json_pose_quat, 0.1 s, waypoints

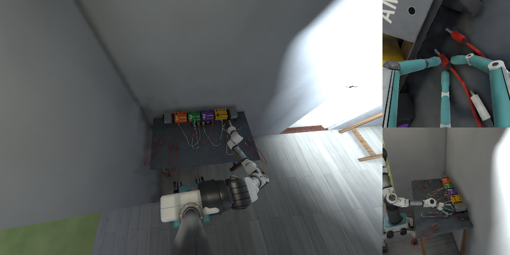R 655 -487 15, 83 -6 -56, -56 4 -83, 22, tips 0 -18 199, 16 6 199, -16 7 199. Base. Camera 37 -19 1189, 47 -7 -88, -15 -99 0
{"arm": {"position": [0.655, -0.487, 0.015], "rotation": [0.321, -0.601, 0.646, -0.343], "gripper": 0.022, "thumb": [0.000, -0.018, 0.199], "index": [0.016, 0.006, 0.199], "middle": [-0.016, 0.007, 0.199]}, "base": [0.000, 0.000, 0.000]}

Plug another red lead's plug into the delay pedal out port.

{"arm": {"position": [0.655, -0.487, 0.012], "rotation": [0.317, -0.597, 0.651, -0.346], "gripper": 0.025, "index": [0.016, 0.010, 0.199], "middle": [-0.015, 0.011, 0.200]}}
